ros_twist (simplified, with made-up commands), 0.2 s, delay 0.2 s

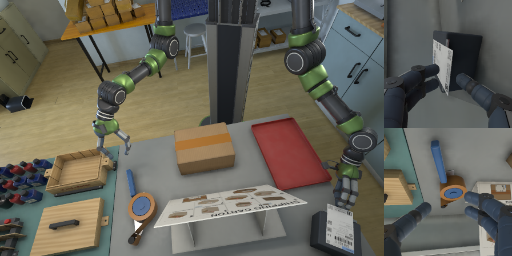R 656 -249 976, 42 38 -83, -64 77 3, 46, tips 0 -32 145, 12 31 146, -12 31 147. L 537 568 863, 94 -5 -34, -34 2 -94, 23, tips 0 20 145, 12 -20 146, -12 -20 147. Base. Camera 885 228 1611, -53 -30 -79, -36 93 -11

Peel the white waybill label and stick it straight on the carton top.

right_twist: {linear: {x: 0.000, y: 0.000, z: 0.000}, angular: {x: 0.00, y: 0.00, z: 0.00}}
right_gripper: {position: 0.046}
right_thumb: {thumb_x: 0.000, thumb_y: 0.000, thumb_z: 0.000}
right_index: {index_x: 0.000, index_y: 0.000, index_z: 0.000}
right_middle: {middle_x: 0.000, middle_y: 0.000, middle_z: 0.000}
left_twist: {linear: {x: 0.006, y: 0.000, z: -0.002}, angular: {x: 0.00, y: 0.00, z: 0.00}}
left_gripper: {position: 0.016}
left_thumb: {thumb_x: 0.000, thumb_y: -0.005, thumb_z: 0.000}
left_index: {index_x: 0.000, index_y: 0.007, index_z: 0.000}
left_middle: {middle_x: 0.000, middle_y: 0.007, middle_z: 0.000}
cmd_vel: {linear: {x: 0.000, y: 0.000}, angular: {z: 0.00}}
